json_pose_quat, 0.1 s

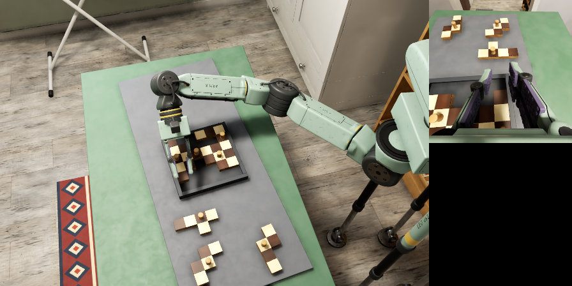R 804 -25 108, -15 76 -64, 98 19 0, 30. Base. Camera 736 594 1163, -2 -55 -83, -100 5 -1
{"arm": {"position": [0.804, -0.025, 0.108], "rotation": [0.328, -0.575, -0.698, -0.271], "gripper": 0.030}, "base": [0.000, 0.000, 0.000]}

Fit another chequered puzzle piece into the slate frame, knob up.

{"arm": {"position": [0.792, 0.028, 0.108], "rotation": [0.331, -0.549, -0.724, -0.254]}}
